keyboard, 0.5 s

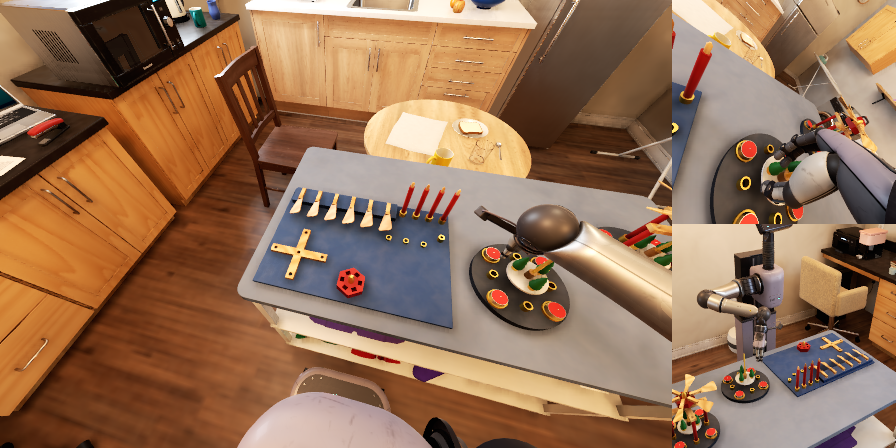R 387 466 269, 1 100 0, 84 -1 54, 27, tips 13 19 105, 20 59 105, 6 59 106, -9 34 55. Base. Camera 607, 0 81 59, 100 0 0

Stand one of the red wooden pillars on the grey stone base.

> a22 f9 w110 q19 x1
